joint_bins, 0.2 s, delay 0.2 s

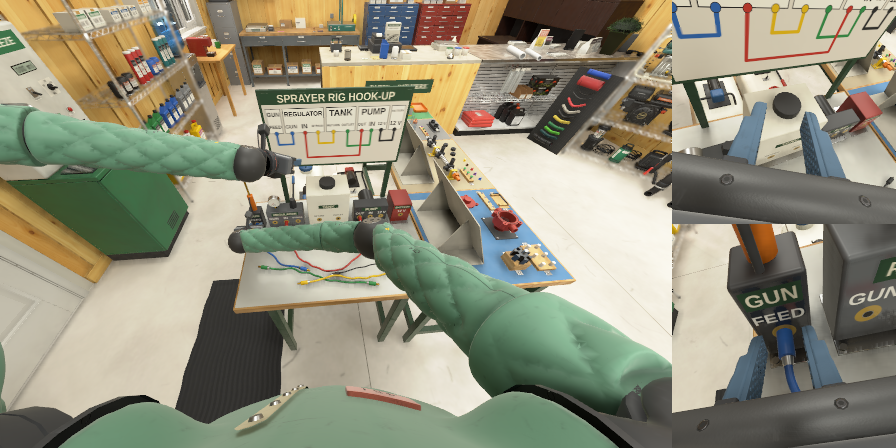R joints 58 -9 -100 62 1 -68 -82, 827 353 61, 84 5 -53, 6 -100 0, 34. L joints 105 50 -120 124 16 -43 -89, 791 132 422, 80 -38 -47, -43 -90 0, 34. Torso joints 928. Base. Head -1 48. Camera 145 6 834, 66 -2 -75, -2 -100 0

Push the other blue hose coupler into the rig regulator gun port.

132 138 130 151 130 119 124 80 128 128 128 128 128 128 128 78 128 128 128 128 128 128
